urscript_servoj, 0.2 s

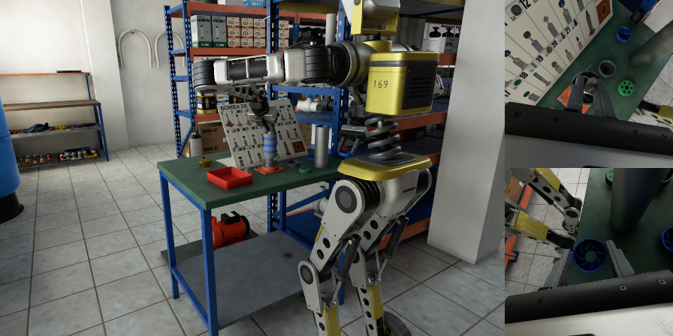R joints 38 69 -69 100 -63 64 -98, 318 -229 66, -22 67 -71, 95 31 0, 52. L joints 83 54 -101 116 -106 37 6, 443 90 173, 32 -57 -76, -87 -49 0, 15. Torso joints 434. Base. Camera -651 853 426, 81 -50 -30, -53 -85 -2
servoj([0.6714, 1.1973, -1.1958, 1.7395, -1.1016, 1.1165, -1.7065]) # right
rq_move(134) # right
servoj([1.4480, 0.9405, -1.7676, 2.0329, -1.8418, 0.6372, 0.1030]) # left
rq_move(220) # left
set_torso([0.434])
set_base([0.000, 0.000, 0.0000])

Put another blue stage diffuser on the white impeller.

servoj([0.6677, 1.2425, -1.1951, 1.8582, -1.1204, 1.0512, -1.6097]) # right
rq_move(143) # right
servoj([1.4805, 0.9306, -1.7952, 2.0295, -1.8230, 0.6512, 0.1109]) # left
rq_move(234) # left
set_base([0.000, 0.000, 0.0001])
